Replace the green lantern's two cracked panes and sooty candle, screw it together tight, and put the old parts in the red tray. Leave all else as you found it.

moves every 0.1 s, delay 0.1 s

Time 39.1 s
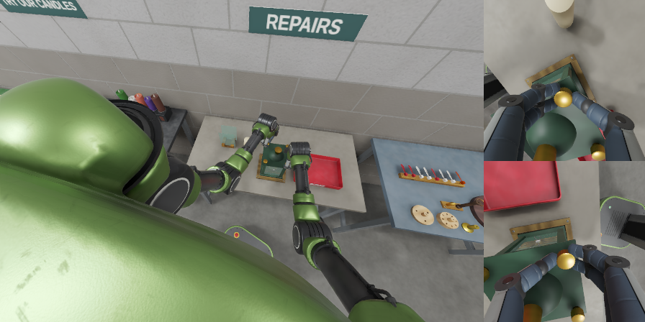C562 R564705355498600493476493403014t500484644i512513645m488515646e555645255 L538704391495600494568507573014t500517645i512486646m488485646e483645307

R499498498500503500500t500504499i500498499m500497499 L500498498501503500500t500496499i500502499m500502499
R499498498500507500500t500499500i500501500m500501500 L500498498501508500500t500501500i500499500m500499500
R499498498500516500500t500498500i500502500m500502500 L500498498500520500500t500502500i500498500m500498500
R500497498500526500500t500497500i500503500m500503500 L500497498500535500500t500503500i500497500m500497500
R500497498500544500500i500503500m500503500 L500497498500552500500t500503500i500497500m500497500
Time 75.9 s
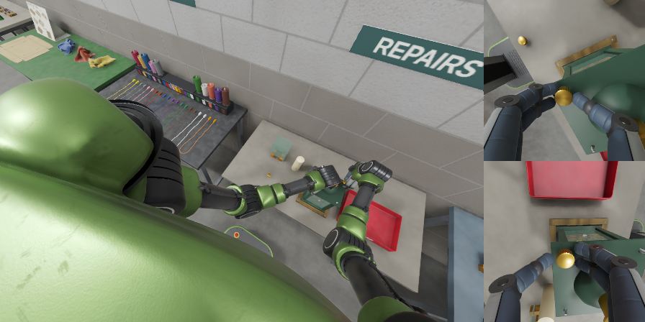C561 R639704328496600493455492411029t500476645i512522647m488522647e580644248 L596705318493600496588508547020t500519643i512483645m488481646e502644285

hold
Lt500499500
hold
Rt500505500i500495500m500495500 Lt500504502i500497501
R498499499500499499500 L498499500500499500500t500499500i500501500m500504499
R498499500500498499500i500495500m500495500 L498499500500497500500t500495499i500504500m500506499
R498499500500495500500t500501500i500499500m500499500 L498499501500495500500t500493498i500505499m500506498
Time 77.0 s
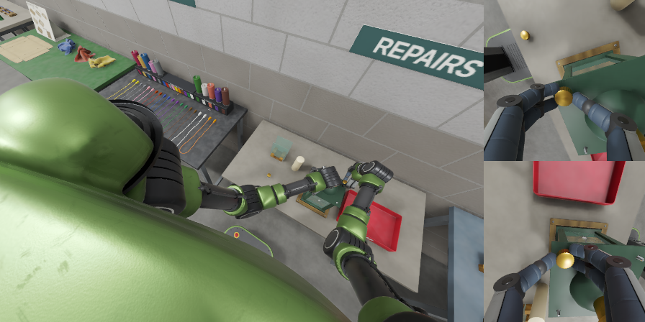C561 R639704328498600492469492405016t500482645i512514645m488516646e580644248 L596705318494600495579508560016t500518644i512485645m488485645e502644285

R497498499500432500500t500515494m500489496 L497499500500433500500
R497498498500424500500 L497499500501425500500
R497498498501421501500 L496499500501421500500t500490497i500507498m500507498
R497498498501420501500 L496499500501420500500t500489496i500508498m500508498
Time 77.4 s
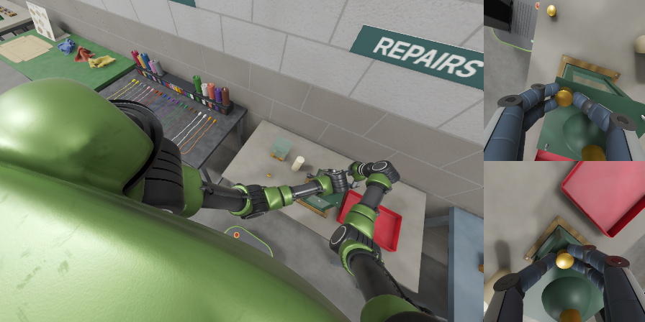C561 R638705328504600491535490407014t500482644i512512645m488515646e585641250 L595705317498600491525509596015t500518644i512486645m488486645e507641284

R497498498501419502500 L496499500501420501500t500487495i500509497m500509497
R497498498500419501500 L496499499501420501500
R498498497500419501500 L496499499500420501500t500487495i500510496m500510496
R498498497499420501500 L496499498500420501500
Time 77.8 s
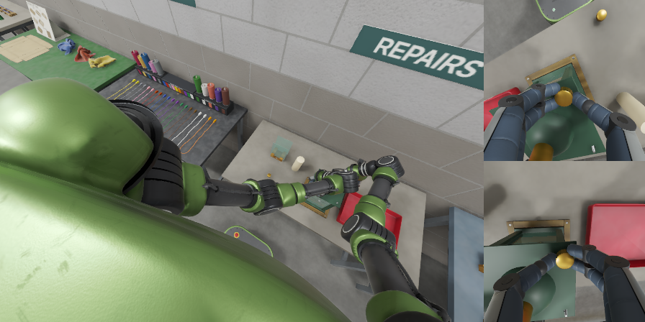C561 R639705328509600497592490463014t500483644i512512645m488515646e592633257 L596705318506600493445509583014t500517644i512486645m488486645e518634285

R499498496499420501500 L497499498500420501500
R499497496499420501500 L497499498500420502500
R500497496498419501500 L497499498499420502500
R500497496498419501500 L497499497499420501500
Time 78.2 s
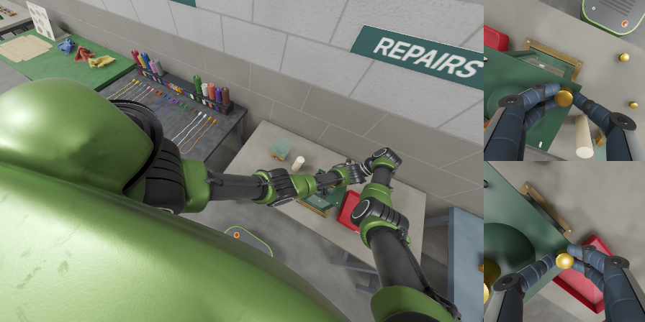C561 R639705328508600505590490543014t500482644i512512645m488515646e597623267 L596705318509600499402509515014t500517644i512486645m488486645e528624291

R501497497498419500500 L498499497499420501500
R501498497499419500500 L498499497499420501500
R502498497499419499500 L499499497499420500500
R502498498499420499500 L499499498499420500500
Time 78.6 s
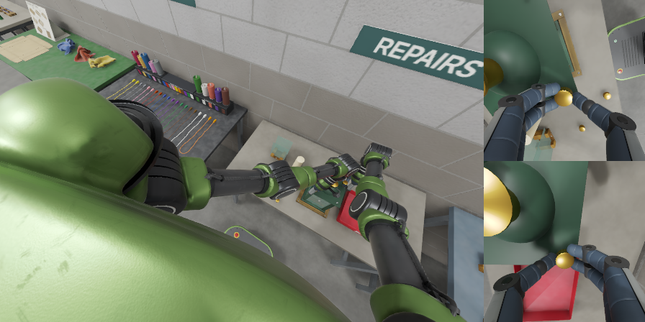C561 R638705327502600509528491596014t500482644i512512645m488515646e595620272 L596705317507600506423509437014t500517644i512486645m488486645e529620296

R502498499499420498500 L500499498499420500500
R502498499499420498500 L500499498499419500500
R502498500499419498500 L500499499499419499500
R502498500499419498500 L500499499499419499500
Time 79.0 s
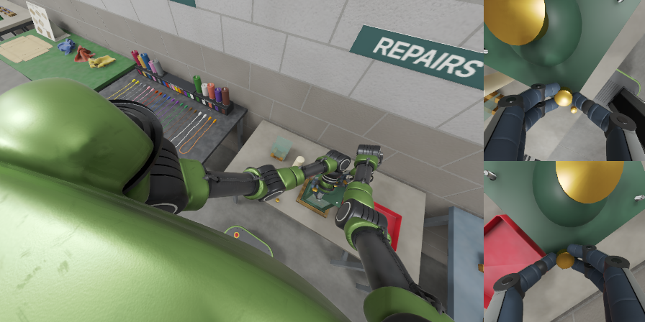C561 R639705328494600508449490585014t500483644i512513645m488515646e588629267 L596705318500600509494509401014t500517644i512486645m488486645e520629297

R502497501500419498500 L500499500499420498500
R501498501500419498500 L500499500499420498500
R500498501501419498500 L500499500500420498500
R500498502501420498500 L499499501500420499500
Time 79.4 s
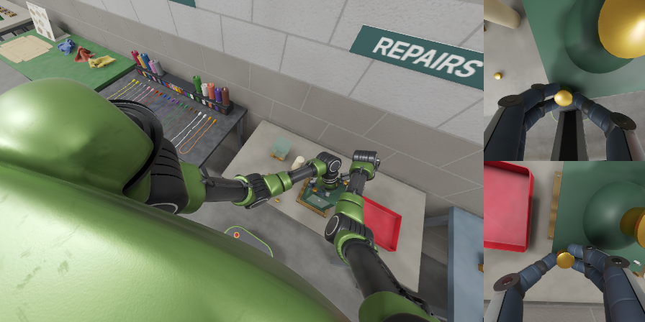C561 R639704328490600501402490518014t500483644i512513645m488515646e581638259 L596704318493600506570509429014t500517644i512486645m488486645e509639293

R499497502501426498500 L499499501500425498500
R499497501501436498500 L499498501500435498500
R499497501502452498500 L499498501501452498500
R499497501501470498500 L499498501501471498500
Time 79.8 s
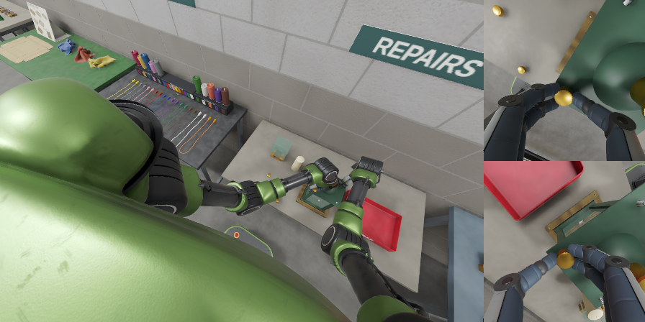C561 R639704328493600494420491441014t500483644i512513645m488515646e578644250 L595704318491600499600509503014t500517644i512486645m488487645e501644287

R499498501501485499500t500513495i500492497
hold
hold
hold
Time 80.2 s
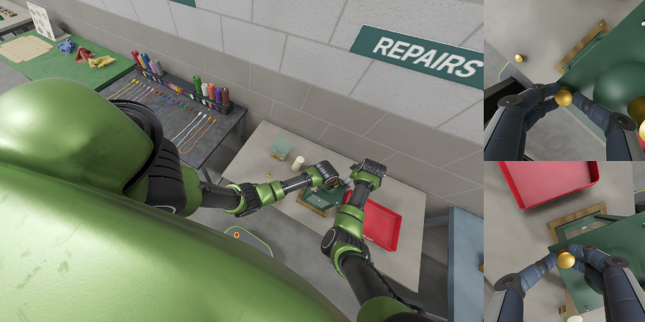C561 R639704328494600494428492431014t500483644i512513645m488516646e578644249 L596704318493600498599508515014t500517644i512486645m488487645e501644287

hold
R498498500500503500500t500506498i500496498m500494498 L498499500500503500500t500494498i500505498m500504499
R498497500500508500500t500499500i500499500m500499500 L498499500500507500500t500501500i500501500m500501500
R498497499500519500500t500498500i500501500m500501500 L498498500500517500500t500502500i500499500m500499500
R499497499500531500500t500498500i500503500m500503500 L498498499501530500500t500502500i500497500m500497500
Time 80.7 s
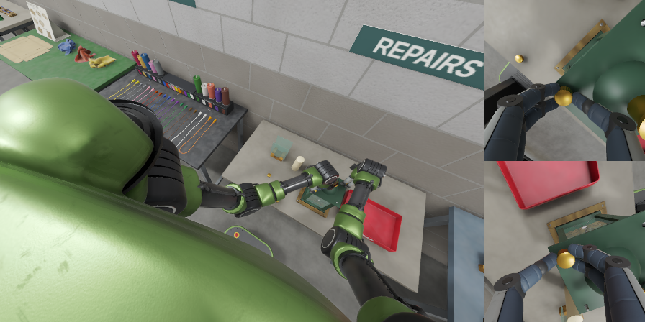C561 R639704328494600494427492432015t500483644i512514645m488516646e578644249 L596704318492600499599508513015t500518644i512485646m488486646e501644287

R499497499500548500500t500497500i500504500m500503500 L498497499500547500500t500502500
R499497499500563500500m500503500 L498497499500562500500
R499497498500573499500 L498497499500572500500
R500496498499578499500i500502500m500502500 L499497498500578499500
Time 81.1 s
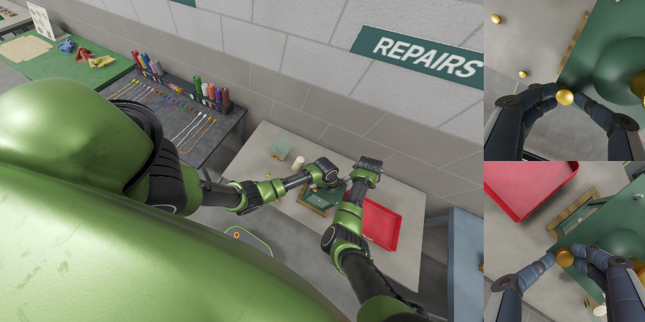C561 R639704328491600497406491467022t500479645i512517645m488519646e579643251 L596704318492600502596509474021t500521644i512483646m488484646e503643289

R500496498499580498500i500502500 L499496498499580499500
R500495499499580498500i500503501 L499496498499580499500t500499499
R500496498499580498500t500499501i500503501m500501500 L499496498499580499500
R499496498499580499500t500498501 L498497498499580500500t500499500i500498500m500497500
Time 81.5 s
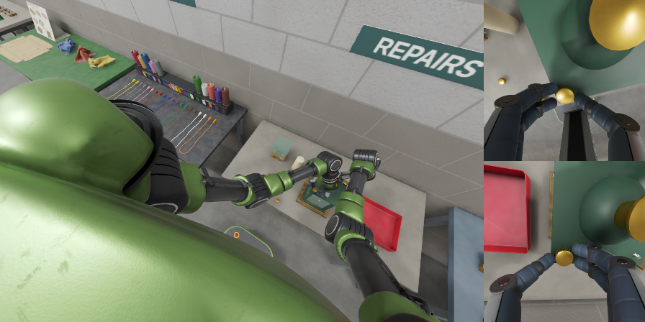C561 R639703328492600504412491546025t500479645i512519646m488521647e582637260 L595703317496600508547509412022t500522644i512482646m488483646e510637293

R499497497499580500500m500501500 L498497498499580500500
R498497497499580500500i500501500 L497497499499580501500t500500501i500498500m500497500
R498497497499580500500 L497497499499580501500
R497497498499580500500 L497498499499580501500i500499500
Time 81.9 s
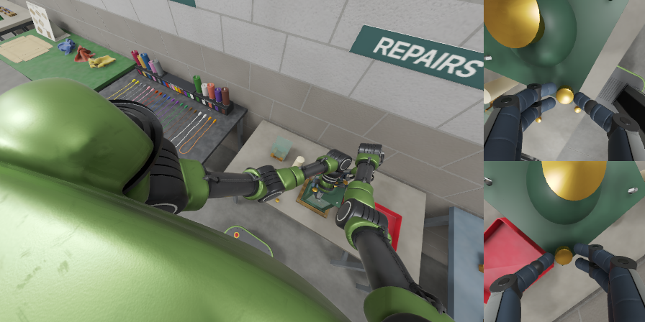C561 R639703328498600509474491596028t500477646i512521646m488522647e589627268 L595703317504600509466510406023t500521644i512481646m488481646e520628296

R498497498499580500500 L497498498499580501500
R497497498499580501500 L496498499500580501500
R497497498499580501500 L496498499500580501500
R497498498499581501500 L497498500501580501500
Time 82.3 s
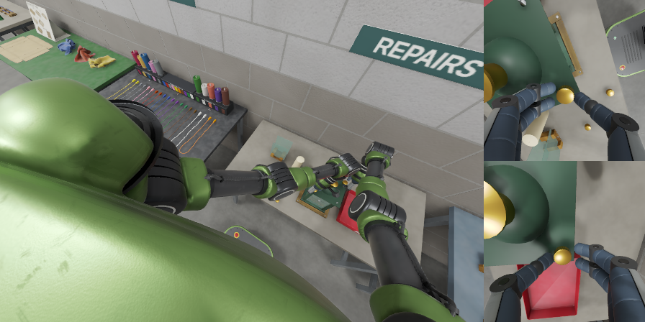C561 R638703328505600508554491584028t500477646i512522646m488522647e595620271 L595703318509600503408510462024t500521645i512480646m488480646e527622295

R497498499500581501500 L497498500501581501500
R497498499500581501500 L497499500501581502500i500499500m500499500
R497499500501580501500 L497499500501581501500
R497499500501580501500 L497500501502580501500
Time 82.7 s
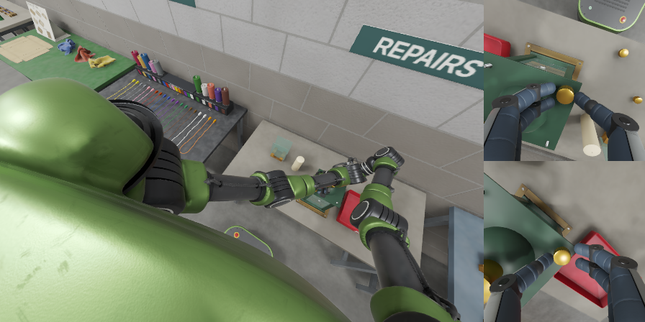C561 R639703328509600501598491516028t500477646i512522646m488522647e596625265 L595703318509600496410510543025t500521645i512480646m488480646e524627289

R497500500501580501500 L497500501502580501500
R497500500501580501500 L498500501502580500500
R497501500501580501500 L498501501502580500500
R498501500501580500500 L499501500501580500500
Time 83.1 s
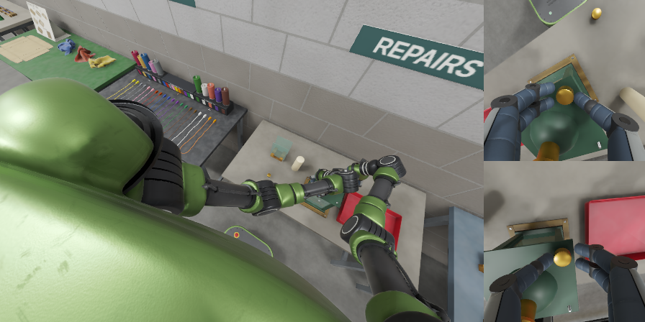C561 R639703328507600494577490438028t500477646i512522646m488522647e591635256 L595703318503600491472509595025t500521645i512479646m488479646e515636285

R498501500501580500500 L499501500501580500500
R499501501502578500500 L500501500501578499500
R499501501502569499500 L500501500501569498500
R499500502502557499500 L500501501501557498500
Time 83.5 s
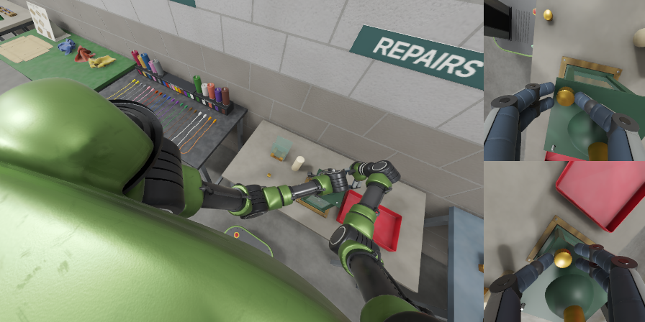C561 R639704328500599490506490401028t500477646i512522646m488522647e584642249 L596704317495600492552510585026t500522645i512479646m488479646e506642284

R499500501502538499500 L499500501501538498500
R499499501 L499500501
L499500500501509499500t500501501i500499501
L499499500m500499501
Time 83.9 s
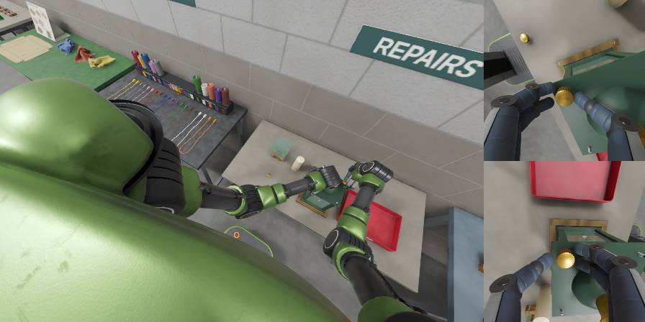C561 R639704328497600493458492410028t500477646i512522646m488522647e580644248 L596704318493600496586508550025t500521645i512479646m488479646e502644285

Lt500502501
Lt500501500
Rt500504500i500496500m500496500 Lt500496500i500504500m500504500
Rt500505500m500495500 Lt500495500i500505500m500505500
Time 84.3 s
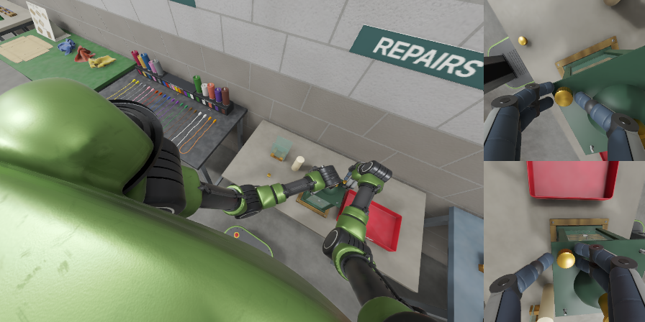C561 R639704328497600493455492411028t500477646i512522646m488522647e580644248 L596704318493600496587508548028t500523646i512478647m488478647e502644285

R498499499500499500500t500505500i500495500m500495500 L498499500500499500500t500495500i500505500m500505500
R498499499500497500500t500501500i500499500m500499500 L498500500500497500500t500498500i500501500m500501500
R498499499500493500500t500505498i500496499m500496499 L498500500500492500500t500494498i500504499m500504499
R498499499500482500500t500511496i500492498m500492498 L498500499500482500500t500489495i500508497m500508497
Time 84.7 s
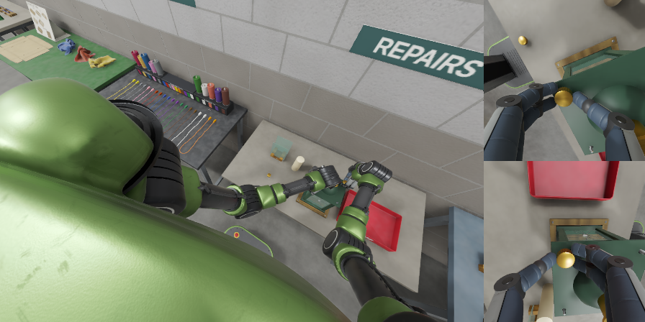C561 R639704328497600493457492410020t500481646i512518646m488518647e580644248 L596704318493600496587508549019t500519646i512482647m488483647e502644285

R498499499500470500500t500516494i500488496m500488496 L498499499500470500500t500485494i500511496m500511496
R497499499499452500500t500515494m500489496 L497499499500453500500t500486494
R497498499500438500500t500515494m500488496 L497498499500438500500t500485494i500510496m500510496
R497498498500428500500 L496498499500427500500
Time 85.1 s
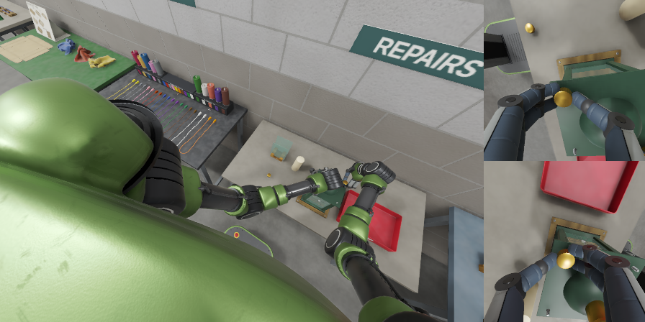C561 R639704328499600491488491401014t500483645i512513645m488516646e581643247 L596705318494600494567508574015t500517645i512485646m488485646e503644284

R497498498501422500500 L496498500501422500500i500509497
R497498498501420501500 L497498499501420500500
R497498498501419501500 L497498499501419500500
R498498497500420501500 L497498499501419501500
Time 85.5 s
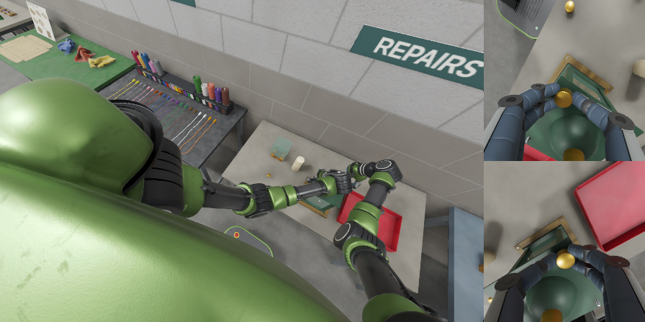C561 R638704328506600493562491422014t500483645i512513645m488515646e587639252 L595705317501600491494509599014t500517645i512486646m488485646e511639284

R498498497500420501500 L497498499501419501500
R498498497500420501500 L497498498501419501500
R499498496499419501500 L497498498500419501500
R500498496499419501500 L497498498500419502500
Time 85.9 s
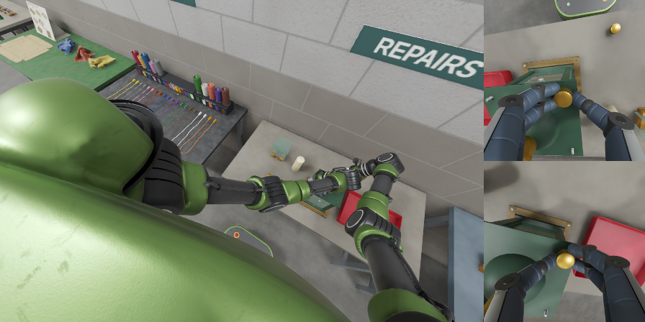C561 R639704328510600500599490493014t500483645i512513645m488515646e595630261 L596705318508600495422510562014t500517644i512486646m488485646e522630287

R500498496498419501500 L498498498499420502500
R500498497498420501500 L498498498499420502500
R501498497498420500500 L498498498499420501500
R501498497498420500500 L499498498499419501500
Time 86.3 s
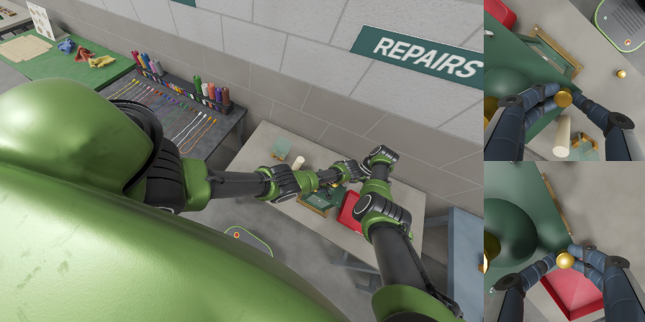C561 R639704328506600507572491569014t500483645i512513645m488515646e598620270 L596705318509600502402509485014t500517644i512485646m488485646e530621293

R502498497499419499500 L499498498499419500500
R502498498499419499500 L499498498498419500500
R502498498499419499500 L499498498498419500500
R502498499499419498500 L499498499498419500500
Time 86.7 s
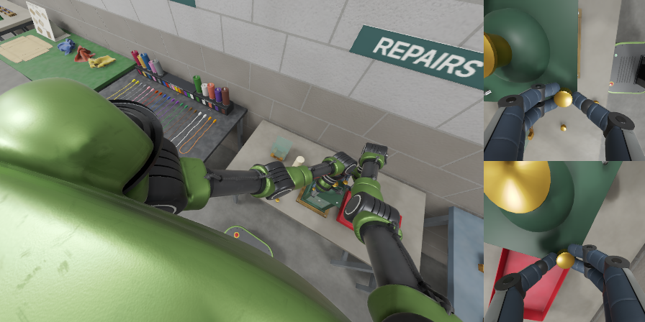C561 R638704328499600509497490600014t500483645i512513645m488515646e593623271 L596705317505600508445510417014t500517644i512485646m488485646e526623297

R502498500499419498500 L500498499498419499500
R502498500499419498500 L500498499499419499500
R501498501499419498500 L499498500499419499500
R501498501500420498500 L499498500499419499500
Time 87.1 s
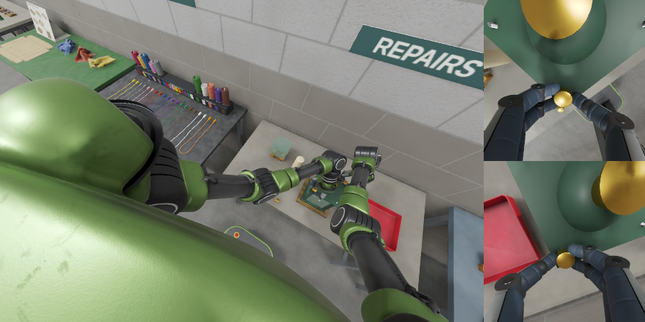C561 R639704328492600506424490565014t500483645i512513645m488515646e585633264 L596705318497600509525510404014t500517644i512485646m488485646e515633296

R500498501501420498500 L499498500499419498500
R500498501501420498500 L499498500499419498500
R499498501501422498500 L498498501500421498500
R499498501501430498500 L498498501500430498500
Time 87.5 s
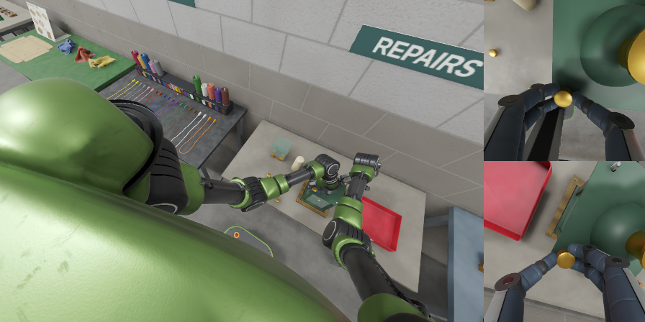C561 R638704328490600497403490477014t500484645i512513645m488515646e578642253 L595704318491600503593510464014t500517644i512486646m488485646e503642290

R499498501501443498500 L498498500500443498500
R499498501501462498500 L499498500500462498500
L498498500501478498500
R498498500501491499500
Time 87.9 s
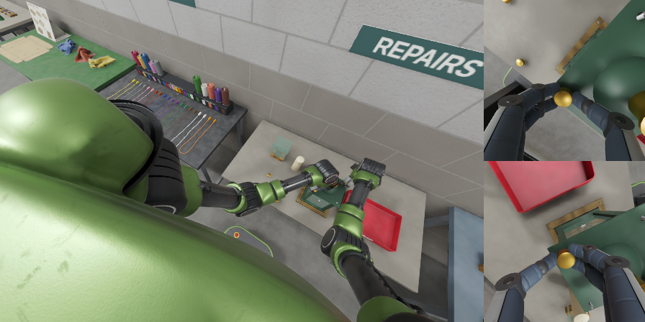C561 R639704328494600494424492435014t500484644i512514645m488516646e578644249 L596704318492600499599509510014t500517644i512485646m488485646e501644287

hold
hold
L498498499
Rm500487494
Rt500511496i500494498m500490496 L498498499500501500500t500489496i500507497m500507497
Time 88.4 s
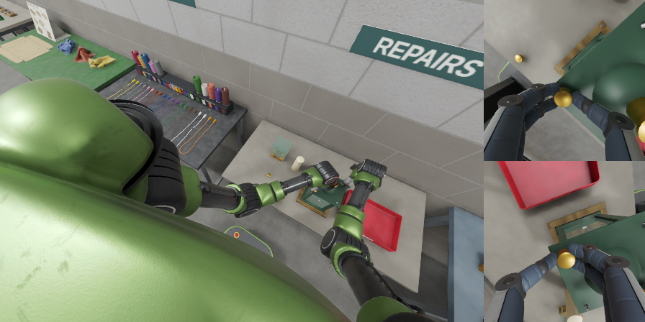C561 R639704328495600495428492431014t500484644i512514645m488516646e578644248 L596704318492600499598508515014t500517644i512485646m488485646e501644286

R498498500500503500500t500504499i500498499m500497499 L498498499500503500500t500496499i500502499m500503499
R498498500500507500500t500499500i500501500m500501500 L498498499500507500500t500501500i500499500m500499500
R498497499500518500500t500498500i500502500m500502500 L498498499500518500500t500502500i500498500m500498500
R498497499500530500500t500497500i500503500m500503500 L498497499500530500500t500503500i500497500m500497500
R499497499500548500500t500496500i500504500m500504500 L498497499500548500500t500503500i500497500m500496500
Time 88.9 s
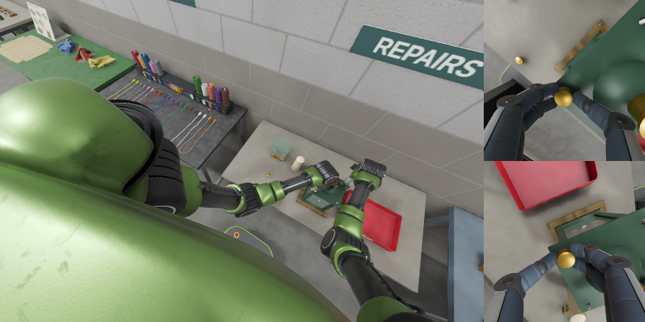C561 R639704328494600495424492436017t500482645i512516646m488518647e578644249 L596704318492600500599508509018t500519645i512484646m488484646e501644287

R499497499499562500500 L498497499500562500500m500497500
R500497498499572500500m500502500 L498497499500572500500t500501499
R500496499500578499500m500502500 L499497498499577499500
R500496499500580498500i500502500m500501500 L500496498499580499500
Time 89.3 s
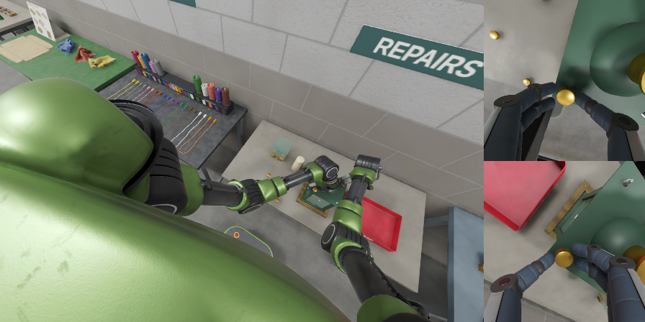C561 R639704328491600499402490486025t500478645i512519646m488521647e579642253 L595704318492600504589510456024t500522645i512481646m488481646e504642290

R500496499499580498500t500499500 L499496498499580499500t500499500
R500495498499580498500i500502500 L499496498499580499500i500498500m500499500
R499496498499580499500i500502501 L498496498499580500500t500501501m500498500
R498496497499580499500 L498496498499580500500i500497501m500498501
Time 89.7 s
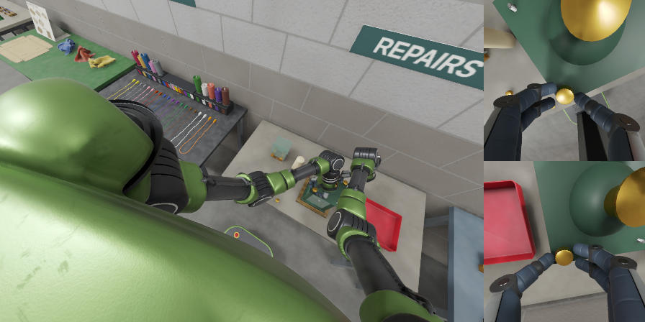C561 R639703328493600506423491563027t500477645i512521646m488522647e583635262 L595703317498600509528510404024t500522644i512481646m488480646e513635294

R498497497499580500500 L497497498499580501500
R498497497499580500500 L497497499499580501500i500499500
R498497498499580500500 L497498499499580502500
R498497497499580500500 L497498499499580501500
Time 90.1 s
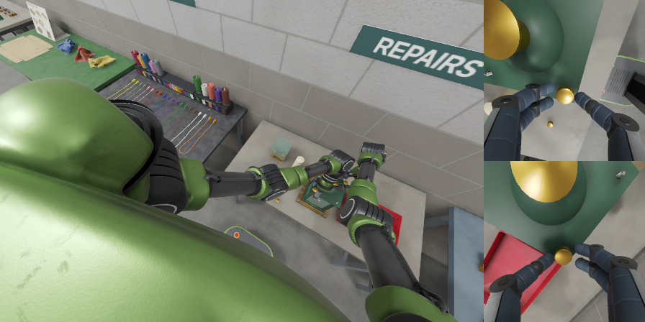C561 R638703328500600509495491599028t500477645i512522647m488522647e590625269 L595703317505600508448510415028t500523645i512478647m488478647e523626296

R497497498499580501500 L496498499500580502500
R497498498499580501500 L496498499500580501500
R496498498500580501500 L496497499500580501500
R496498499500580501500 L497498500500581501500
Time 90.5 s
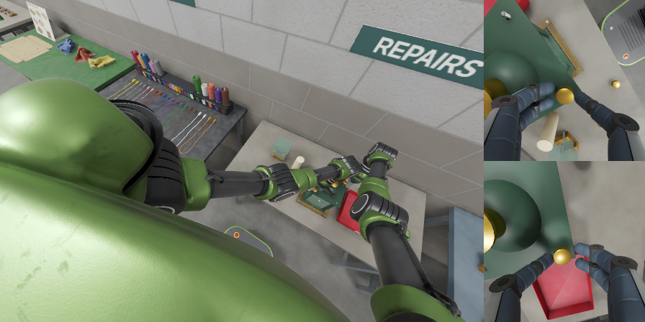C561 R638703328507600505577491563028t500477645i512522647m488522647e597622269 L595703318510600501401510492028t500523645i512478646m488478647e527623292

R496498499500581501500 L497499500501581501500
R497498500501581501500 L497499501502581501500
R497499500501581501500 L497500501502580501500
R497500500501580501500 L497500501502580501500
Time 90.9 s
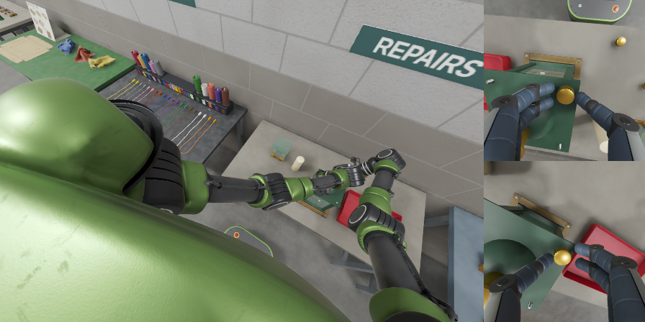C561 R639703328510600499599490495028t500477645i512522647m488522647e595628262 L596703318508600494421510561028t500523645i512478646m488478647e522629288

R498501500501580501500 L498501500502580501500
R498501500501580501500 L498501501501580500500
R498501500501580501500 L499501500501580500500
R498501500502580500500 L499501501501580499500
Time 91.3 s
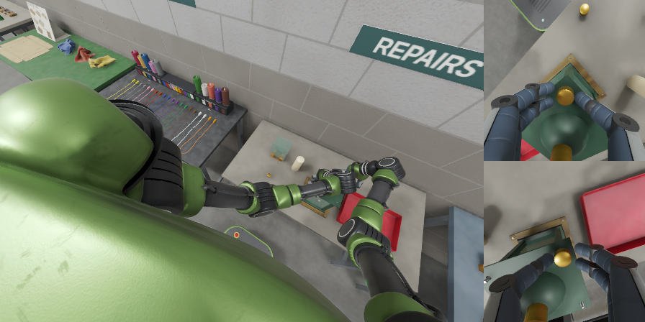C561 R639703328506600492563490423028t500477645i512522647m488522647e589637254 L596703318501600491492509599028t500523645i512478646m488478647e512638284

R499501501502578499500 L499501501502578499500
R499500501502569499500 L499501501502569498500
R499500502502557499500 L500501501501557498500
R499500502502538499500 L500500501501538498500
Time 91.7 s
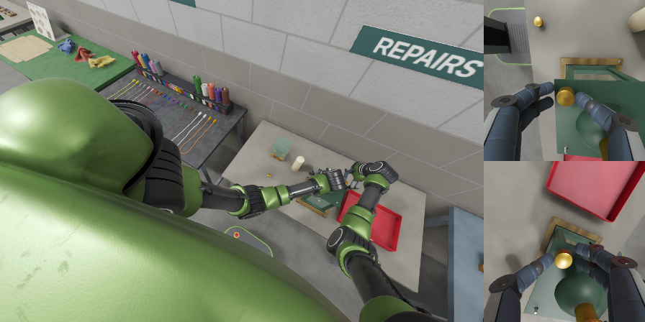C561 R639704328499600491487490401028t500477645i512522647m488522647e582643248 L596704317494600493567509574028t500523645i512478646m488478647e504643284

R499500501
hold
hold
R498498499500501500500 L498499500500501500500
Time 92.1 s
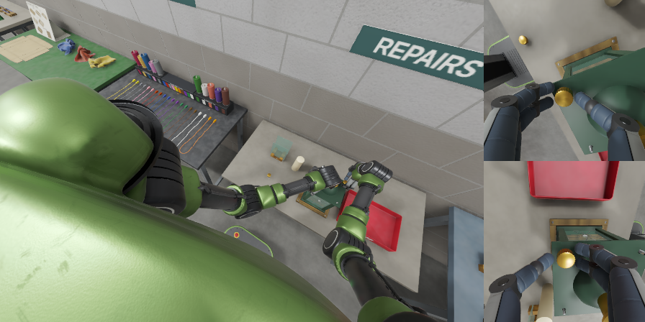C561 R639704328497600493456492411028t500477645i512522647m488522647e580644248 L596704318493600496587508548028t500523645i512478646m488478647e502644285

hold
hold
Rt500503500i500495500m500496500 Lt500497500i500503500m500504500
R499499499500499500500t500504500m500495500 L499499499500499500500t500496500i500504500m500505500
R499499499500496500500i500494500m500495500 L499499499500497500500t500496500i500504500m500505500
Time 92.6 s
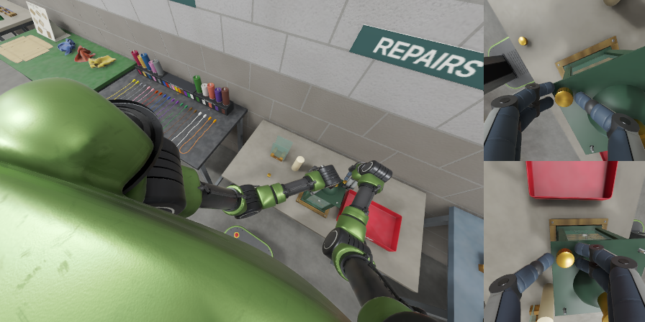C561 R639704328497600493455492411027t500477645i512522647m488521647e580644248 L596704318493600496588508548027t500522645i512479646m488479647e501644285

R499499499500492500500t500504501i500496500m500496500 L499499499500492500500t500496500i500504500m500504500
R498499500500482500500t500502499i500498499m500498499 L498499500500482500500t500498499i500501499m500501499
R498499500500470500500t500507498i500494498m500494498 L498499500500469500500t500494498i500504499m500504498
R497499499500453500500t500510496i500492497m500491497 L497499500500452500500t500489496i500507498m500508497
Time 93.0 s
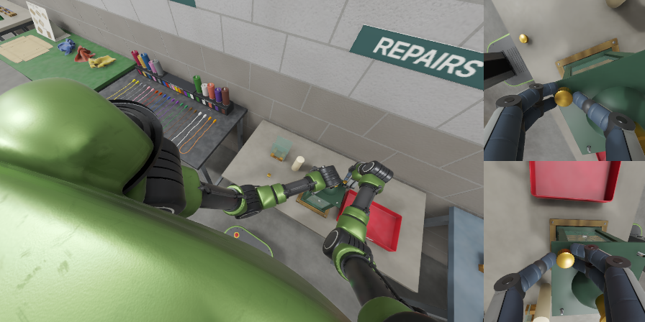C561 R639704328497600493462492408018t500481646i512516647m488517647e580644247 L596704318493600496584508554019t500519645i512483646m488484647e502644285

R497499499500438500500m500492497 L497499500500438500500t500488495i500508497m500509497
R497498499500428500500t500510496 L497499500500428500500t500487494i500507497
R497498499500422500500t500512495i500493498m500492497 L497498500501423500500t500487494m500508497
R497498498501420501500t500514495m500491497 L497498499501421500500t500485495i500508498m500510497
